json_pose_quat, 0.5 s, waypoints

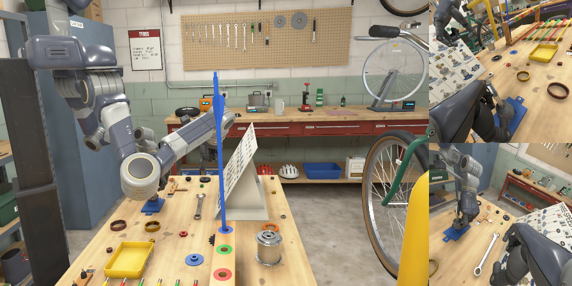R 367 -259 1042, -22 14 -97, 55 84 0, 30, tips 16 16 107, 16 78 108, 6 44 74, -10 40 66, -22 39 60. L 258 -79 925, -32 -13 -94, -35 94 -1, 27, tips 17 -18 106, 16 -76 108, 6 -44 75, -10 -41 66, -21 -39 59. Base. Camera -156 -1100 1393, 55 79 -26, 82 -58 -3
{"right": {"position": [0.367, -0.259, 1.042], "rotation": [0.126, -0.283, -0.950, -0.039], "gripper": 0.030, "thumb": [0.016, 0.016, 0.107], "index": [0.016, 0.078, 0.108], "middle": [0.006, 0.044, 0.074], "ring": [-0.010, 0.040, 0.066], "little": [-0.022, 0.039, 0.060]}, "left": {"position": [0.258, -0.079, 0.925], "rotation": [0.170, 0.177, -0.969, 0.035], "gripper": 0.027, "thumb": [0.017, -0.018, 0.106], "index": [0.016, -0.076, 0.108], "middle": [0.006, -0.044, 0.075], "ring": [-0.010, -0.041, 0.066], "little": [-0.021, -0.039, 0.059]}, "base": [0.000, 0.000, 0.000]}

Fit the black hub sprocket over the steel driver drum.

{"right": {"position": [0.338, -0.326, 0.984], "rotation": [0.145, -0.243, -0.958, -0.035], "gripper": 0.032, "thumb": [0.015, 0.015, 0.108], "index": [0.015, 0.079, 0.108], "ring": [-0.010, 0.041, 0.066], "little": [-0.021, 0.039, 0.060]}, "left": {"position": [0.295, -0.027, 0.968], "rotation": [0.165, 0.192, -0.967, 0.034], "thumb": [0.016, -0.017, 0.106], "middle": [0.006, -0.043, 0.074], "ring": [-0.010, -0.040, 0.066], "little": [-0.021, -0.039, 0.060]}}
